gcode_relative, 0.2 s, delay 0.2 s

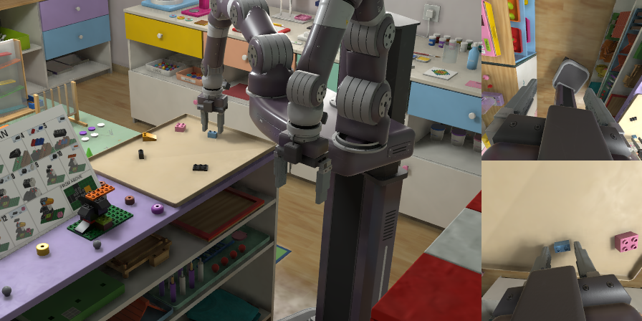R -1 -611 798, 0 1 -100, 62 -79 0, 47. L 300 280 1076, 0 0 -100, 30 -95 0, 94. Base. Camera 1082 1265 1777, -48 -75 -45, -85 53 1

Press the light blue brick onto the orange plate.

T1 G91 G1 X-0.3 Y0.2 Z-0.6
